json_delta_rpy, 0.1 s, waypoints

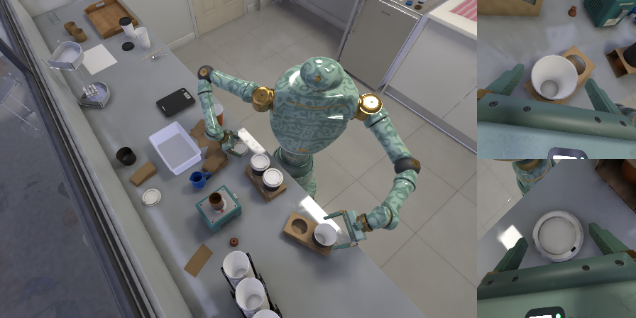R 175 -356 30, -15 55 -82, 97 25 0, 110. L 620 107 156, 21 -74 -64, -96 -27 0, 110. Base. Camera 898 -186 1199, -48 -12 -87, -15 99 -5

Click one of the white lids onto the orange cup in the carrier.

{"right": {"position": {"x": -2.0, "y": 6.6, "z": -14.7}, "rotation": {"roll": -0.2, "pitch": -0.2, "yaw": -0.2}}, "left": {"position": {"x": -46.2, "y": 106.7, "z": 28.6}, "rotation": {"roll": 0.1, "pitch": 0.0, "yaw": -0.1}}, "base": {"forward": 0.0, "left": -0.2, "turn_left": 0.0}}
